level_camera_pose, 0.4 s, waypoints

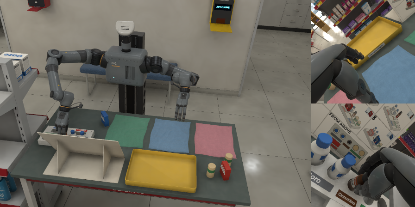R -508 1115 1329, -9 100 -2, -11 -3 -99, 23, tips 17 24 124, 25 64 124, 6 63 124, -14 43 56. L 191 1004 1430, 0 100 0, 19 0 98, 96, tips 17 13 122, 29 -106 123, 6 -107 125, -18 -107 121. Base. Camera 1200, 2 55 84, 100 -4 0
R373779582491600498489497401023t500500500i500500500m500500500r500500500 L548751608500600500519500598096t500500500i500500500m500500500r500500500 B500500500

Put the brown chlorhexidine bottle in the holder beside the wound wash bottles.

R373782582492600497489496401009t500508498i500498499m500494498
